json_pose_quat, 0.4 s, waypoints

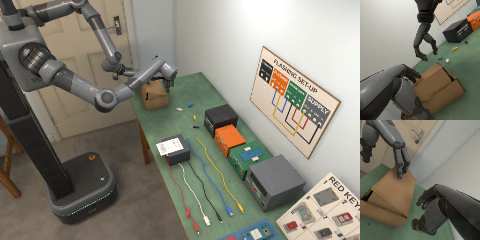R 652 -239 128, 7 3 -100, 45 89 6, 34, tips 17 23 123, 26 73 125, 6 74 124, -15 74 121. L 530 -114 123, 23 -6 -97, -95 22 -24, 93, tips 17 8 123, 29 -102 125, 6 -101 125, -17 -101 121. Base. Camera 73 -1282 990, 39 62 -68, 84 -54 0
{"right": {"position": [0.652, -0.239, 0.128], "rotation": [0.031, 0.233, 0.972, 0.021], "gripper": 0.034, "thumb": [0.017, 0.023, 0.123], "index": [0.026, 0.073, 0.125], "middle": [0.006, 0.074, 0.124], "ring": [-0.015, 0.074, 0.121]}, "left": {"position": [0.530, -0.114, 0.123], "rotation": [0.073, -0.618, 0.777, -0.094], "gripper": 0.093, "thumb": [0.017, 0.008, 0.123], "index": [0.029, -0.102, 0.125], "middle": [0.006, -0.101, 0.125], "ring": [-0.017, -0.101, 0.121]}, "base": [0.000, 0.000, 0.000]}

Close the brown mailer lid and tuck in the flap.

{"right": {"position": [0.584, -0.320, 0.124], "rotation": [0.077, 0.366, 0.925, 0.061], "gripper": 0.036, "thumb": [0.017, 0.020, 0.123], "index": [0.026, 0.072, 0.125], "middle": [0.006, 0.074, 0.125], "ring": [-0.015, 0.073, 0.121]}, "left": {"position": [0.516, -0.111, 0.089], "rotation": [0.082, -0.619, 0.775, -0.099], "index": [0.029, -0.101, 0.125]}}
